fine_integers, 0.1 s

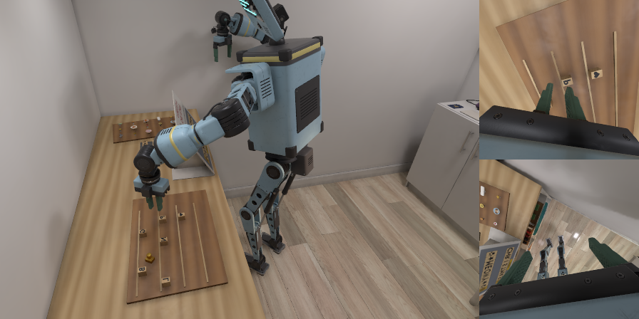R 480 -185 357, 0 0 -100, 0 -100 0, 110. L 77 719 84, 0 0 -100, -94 -35 0, 25. Base. Camera -643 1217 849, 48 -68 -56, -81 -59 2
48013,-18461,35693,-31397,-14,-19,11000,7659,71863,8440,-25817,17872,76,2456,0,0,0

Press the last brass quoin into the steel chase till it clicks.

48042,-18458,35669,-31403,-14,-13,11000,3294,75529,8440,-25094,18870,75,2456,9,1,-2
